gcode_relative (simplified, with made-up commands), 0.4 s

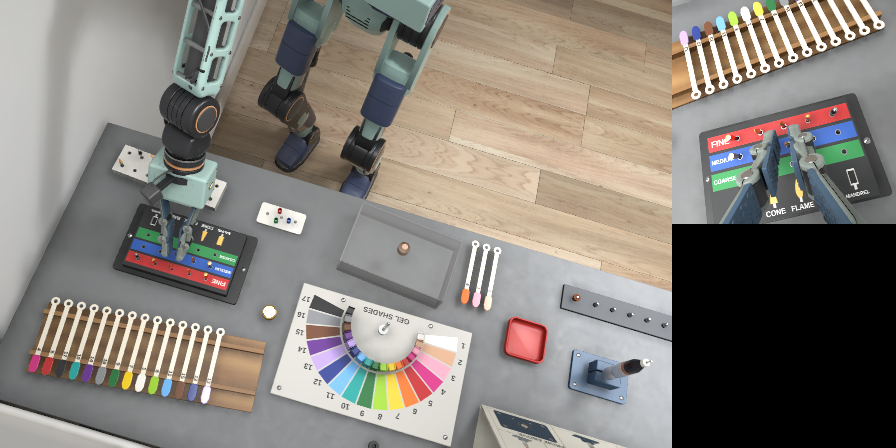R 707 20 73, 47 13 -87, 29 -96 1, 13. Base. Camera 942 356 1161, -37 -10 -92, -53 84 11

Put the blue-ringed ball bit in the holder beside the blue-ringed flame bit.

G91 G1 X-29.9 Y-34.4 Z21.2 A-0.1 B0.0 C-1.7 S13.0
